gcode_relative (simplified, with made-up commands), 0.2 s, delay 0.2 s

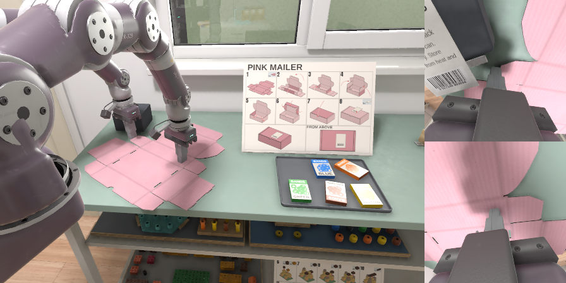R 545 -62 15, 3 6 -100, -16 -98 -6, 0. L 585 188 21, 5 0 -100, -17 -99 -1, 0. Base. Camera -47 -510 524, 74 42 -52, 47 -88 -4

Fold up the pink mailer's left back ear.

T2 G91 G1 X-1.0 Y-5.3 Z11.5 A-4.3 B0.7 C0.0 S0.0
